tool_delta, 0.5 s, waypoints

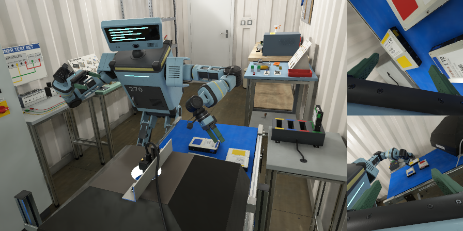R -462 319 1278, 92 12 -38, -40 28 -87, 110. L 182 576 1022, 51 77 -38, -11 50 86, 110. Base. Camera 667, -2 39 92, 100 6 0

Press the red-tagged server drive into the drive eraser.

R500500500 L613491470488503568500 B500500500
